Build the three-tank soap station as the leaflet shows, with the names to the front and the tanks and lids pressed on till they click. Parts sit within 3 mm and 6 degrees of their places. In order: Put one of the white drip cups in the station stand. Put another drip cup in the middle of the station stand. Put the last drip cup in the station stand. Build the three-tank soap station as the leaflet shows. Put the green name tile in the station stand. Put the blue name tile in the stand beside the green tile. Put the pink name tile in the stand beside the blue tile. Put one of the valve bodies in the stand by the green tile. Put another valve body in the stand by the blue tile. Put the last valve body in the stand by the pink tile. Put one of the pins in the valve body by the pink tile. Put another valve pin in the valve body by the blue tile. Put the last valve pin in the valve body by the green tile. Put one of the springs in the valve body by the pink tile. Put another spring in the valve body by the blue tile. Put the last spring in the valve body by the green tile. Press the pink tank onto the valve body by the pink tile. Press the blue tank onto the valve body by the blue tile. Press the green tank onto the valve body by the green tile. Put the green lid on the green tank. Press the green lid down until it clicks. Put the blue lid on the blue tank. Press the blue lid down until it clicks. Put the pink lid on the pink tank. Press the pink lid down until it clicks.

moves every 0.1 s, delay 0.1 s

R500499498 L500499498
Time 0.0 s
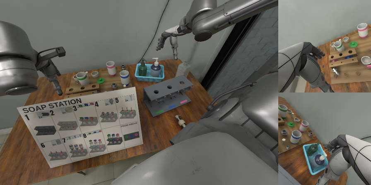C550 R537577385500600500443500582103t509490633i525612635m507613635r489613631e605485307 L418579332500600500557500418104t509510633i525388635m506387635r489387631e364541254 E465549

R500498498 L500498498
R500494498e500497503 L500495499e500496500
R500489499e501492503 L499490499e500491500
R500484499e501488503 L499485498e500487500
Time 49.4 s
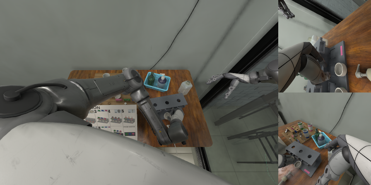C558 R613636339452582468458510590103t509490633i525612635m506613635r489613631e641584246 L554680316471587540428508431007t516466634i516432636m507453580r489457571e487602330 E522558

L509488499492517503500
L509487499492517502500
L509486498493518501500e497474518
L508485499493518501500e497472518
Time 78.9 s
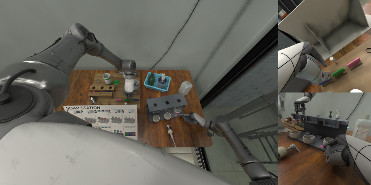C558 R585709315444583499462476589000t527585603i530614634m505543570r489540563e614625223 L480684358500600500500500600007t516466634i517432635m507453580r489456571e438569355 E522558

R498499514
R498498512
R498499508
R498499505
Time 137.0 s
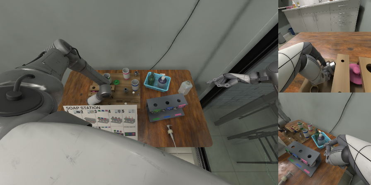C558 R614636338452582469458510590000t527585603i530614634m505543570r489540563e633598246 L407703356476591535583500556008t516467633i518433635m507452576r489456568e417580346 E522558

L504486494500497500500t501489497i501513496m500500497r500500497
L503489496500492500500t501489497i502512496m500500497r500500497
L506492498500487500500t501488497i502513496m500500497r500499497
L509493498500484500500t501487496i502514496m500500497r500499497
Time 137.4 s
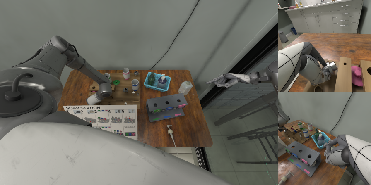C558 R614636338452582469458510590000t527585603i530614634m505543570r489540563e633598246 L409699355475591533580500560009t516468634i517433635m507452572r489456565e415576347 E522558

L514495496500483500500t501484495i502515495m500500497
L518496494500482500500t502482494i503517494m500499497r500499498
L524497492500482500500t501481494i503519493
L528497491500483500500t502480494i504520493r500499499
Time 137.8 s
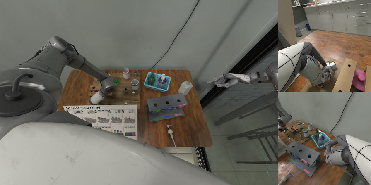C558 R614636338452582469458510590000t527585603i530614634m505543570r489540563e634598246 L414697353467591526563500578009t516468634i517433635m507452569r489455562e416577347 E522558

L529498491500483499500t502479493i504521492r499499499
L528499492501483499500t502479493
L525501493500483500500t502480493
L520502494500483500500t502480493
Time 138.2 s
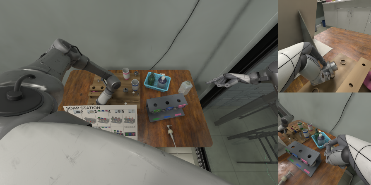C558 R614636338452582469458510590000t527585603i530614634m505543570r489540563e633598246 L426696349462591517541500591009t516467634i518433635m507451567r489454560e419580347 E522558

L515503495500483500500t502479493
L511504496500484499500t502479493
L507504498500486499500t502479493
L503503499501489500500t502479493
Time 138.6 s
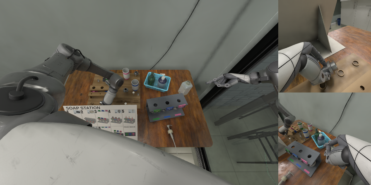C558 R614636338452582469458510590000t527585603i530614634m505543570r489540563e633598246 L433698347458591507517501599009t516467634i518433635m507451567r488454560e420585345 E522558

L500501499501493500500t502479493
L500500499t502480493
Lt502480494i502520493
Lt502480494
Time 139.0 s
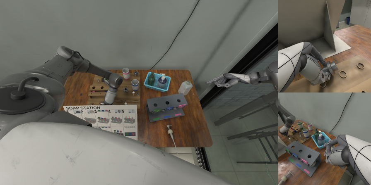C558 R614636338452582469458510590000t527585603i530614634m505543570r489540563e633598246 L434699347458591502505500600009t516467634i518433635m507451567r488454560e420587344 E522558

L499499499t502480494
Lt502481494i503519493
L499500499t502483495i503518494
L500505499t502484495i503517494
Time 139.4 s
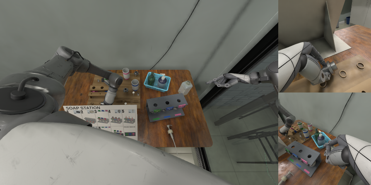C558 R614636338452582469458510590000t527585603i530614634m505543570r489540563e633598246 L434699347458591503506500600009t516467634i517433635m507451567r488454560e419587344 E522558

L500509499t502484495
R499499499 L500509498t502484495i503516494
L500506499
Lt502482495i502517494
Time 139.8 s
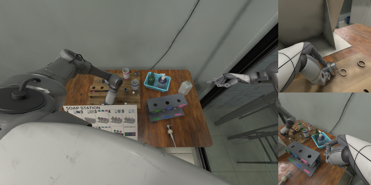C558 R614636338452582469458510590000t527585603i530614634m505543570r489540563e633598246 L434703347458591502506500600009t516467634i517433635m507451567r488454560e421589343 E522558

Lt503480494i503520493
Lt503477492i504522491
Lt503477492i504522492
Lt502483495i502517495
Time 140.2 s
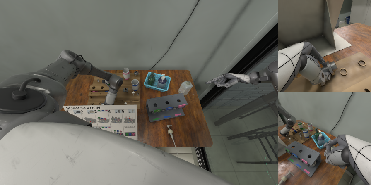C558 R614636338452582469458510590000t527585603i530614634m505543570r489540563e633598246 L434703347458591503506500600009t516467634i518433635m507451567r488454560e421590343 E522558

Lt501494499i500506499
Lt500501500i499500500
Li500500499
Lt500501500i500499500
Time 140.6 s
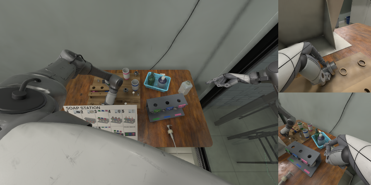C558 R614636338452582469458510590000t527585603i530614634m505543570r489540563e633598246 L434703347458591503506500600011t515469634i516431636m507451567r488454560e421590343 E522558

Li500499500
Lt499502500i500497500
Lt499507500i500493500m500501503r500501503
Lm500501505r500501506
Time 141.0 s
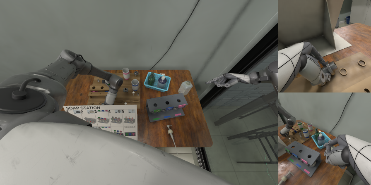C558 R614636338452582469458510590000t527585603i530614634m505543570r489540563e633598246 L434703347458591503506500600014t515470634i516429635m507451567r488454560e421590343 E522558

Lt499504500m500501506
Lm499500507r501501506
Lm499500507r501501505
Lm500500502r501501505
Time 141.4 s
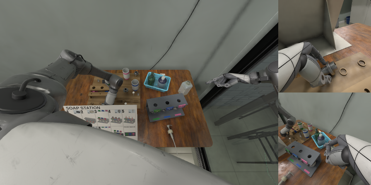C558 R614636338452582469458510590000t527585603i530614634m505543570r489540563e633598246 L434703347458591503506500600022t514476634i516423636m507453575r489455567e421590343 E522558

L500498499m500500502r500501503
L500496499m500500502
L502487499
L504478499500500499500m500500502
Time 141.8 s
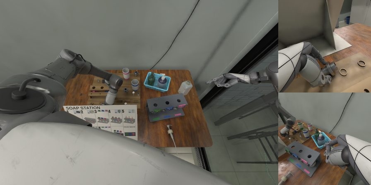C558 R614636338452582469458510590000t527585603i530614634m505543570r489540563e633598246 L434702347458591503506500600022t514476634i516423636m507453579r489457571e421590343 E522558

L504478499500500494500e488480505
L500484499499499488500e480482501
L497488499498500484500e473486495
L494490499498500482500
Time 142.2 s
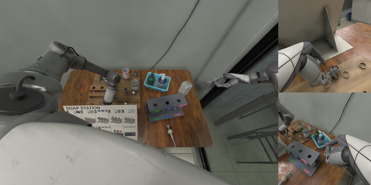C558 R614636338452582469458510590000t527585603i530614634m505543570r489540563e633598246 L435694347468595502506500600022t514476634i516423636m507453580r489457571e415581345 E522558

L492491500499500481500
L490491500499499480500
R500499499 L489489499499500480500
L488489499499500480500
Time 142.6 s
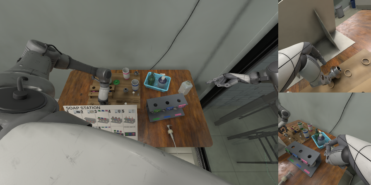C558 R614635338452582469458510590000t527585603i530614634m505543570r489540563e634598246 L433690347496600500505500600022t514476634i516423636m507453580r489457571e401576340 E522558

L487489499499500480500
L487491500499500480500
L488492500499500480500
L489494499499500481500
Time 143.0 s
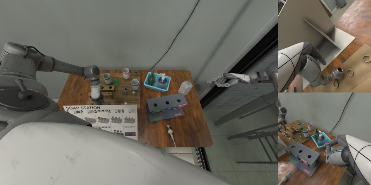C558 R614635339452582469458510590000t527585603i530614634m505543570r489540563e634598246 L429686347525597498506500600022t514476634i516423636m507453580r489457571e388573332 E522558

L490496499499499481500
L492499499500499480500
L493501499500500481500
L495503499500500482500
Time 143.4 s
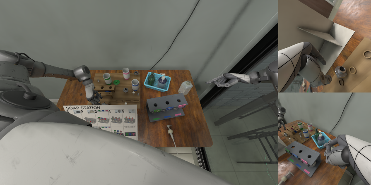C558 R614635339452582469458510590000t527585603i530614634m505543570r489540563e634598247 L427684348551586497505500600022t514476634i516423636m507453580r489457571e382576325 E522558

L497504499500500485500
L499504499500500489500
hold
L500500498500500498500
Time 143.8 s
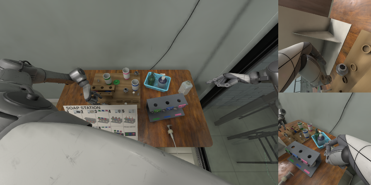C558 R614635339452582469458510590000t527585603i530614634m505543570r489540563e634598247 L426686348567574496506500600022t514476634i516423636m507453580r489457571e382582321 E522558

hold
hold
hold
hold
L500511500500502501500
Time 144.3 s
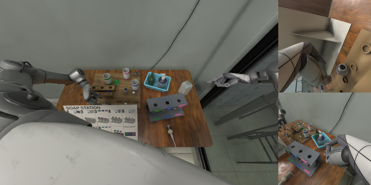C558 R614635339452582469458510590000t527585603i530614634m505543570r489540563e634598247 L426686348567574496506500600022t514476634i516423636m507453580r489457571e382583321 E522558

L499523501500504501500
L500529500
L500527499
L500521498
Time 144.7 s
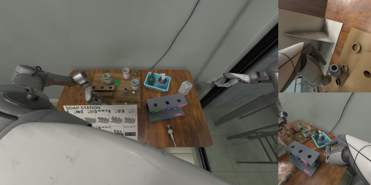C558 R614635339452582469458510590000t527585603i530614634m505543570r489540563e634598246 L426695348567574493509501600022t514476634i516423636m507453580r489457571e388591322 E522558

L500514499
L500507499
hold
hold
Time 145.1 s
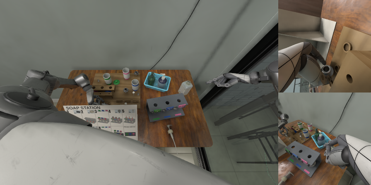C558 R614635339452582469458510590000t527585603i530614634m505543570r489540563e634598247 L425701348567574494509500600022t514476634i516423636m507453580r489457571e393597322 E522558

hold
Lt501496500i500505500
Lt501495500i500506500
Lt501495500i500506500
Lt501496500i500505499
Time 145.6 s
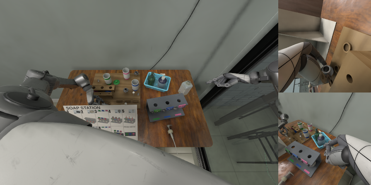C558 R614635339452582469458510590000t527585603i530614634m505543570r489540563e634598247 L425701348566574494509500600016t515472634i517427636m507453580r489457571e393597322 E522558

Lt501496500
Lt500499500
Lt501486496i502515496m500500499r500500498
L501499499500501500500t502473491i504528490m500500496r500500497
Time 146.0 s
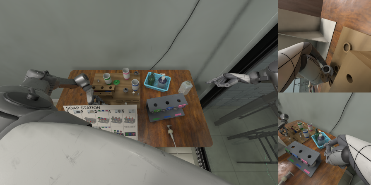C558 R614635339452582469458510590000t527585603i530614634m505543570r489540563e634598247 L425701348566574494509500600013t515470634i517429635m507453580r489457571e392597322 E522558

L501494499500500501500t504467487i506533486r500500497
L501487498500498502500t503470488i506530487m500500497r500500497
L508480497498496505500t503471489i505528488m500500497r500500497
L520478496495492508500t502474491i504526490m500500497r500500497
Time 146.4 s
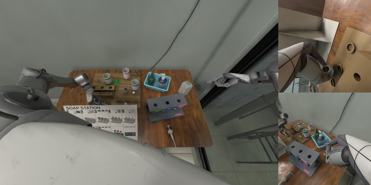C558 R614635338452582469458510590000t527585603i530614634m505543570r489540563e634598246 L426698348565576494507501600010t515469634i516432635m507453576r489457567e390594322 E522558

L533476495494490510500t502477492i504524491m500500497r500500497
L544475494494490510500t502479493i502522492m500500497r500499497e499479512
L550475494494490510500t501482494i503519494m500500497r500499497
L552476493494489511500t501484495i502517494m500500497r500499497
